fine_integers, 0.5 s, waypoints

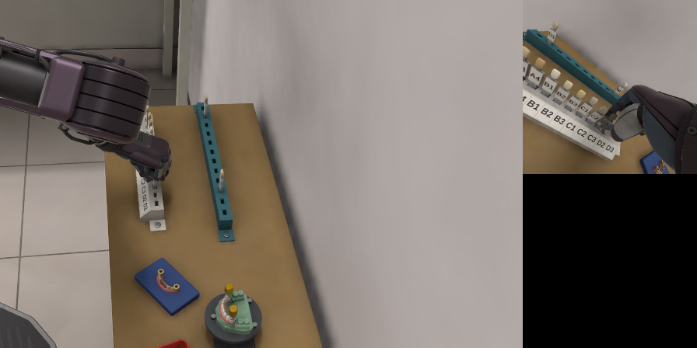R 459 -116 57, 12 -2 -99, 95 -30 12, 2, tips 12 29 104, 13 50 105, 6 37 53, -8 34 48, -19 34 44. Base. Camera 215 -922 908, 35 62 -70, 92 -38 12
45871,-11600,5656,24589,18089,1288,250,1227,2876,10399,1306,5037,10531,576,3736,5333,-826,3405,4841,-1867,3415,4394,0,0,0

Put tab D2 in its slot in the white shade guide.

46339,-11749,8347,24587,18089,1296,533,1225,2654,10399,1305,5201,10531,479,3701,6102,-821,3372,5480,-1767,3317,4692,-10,-13,0
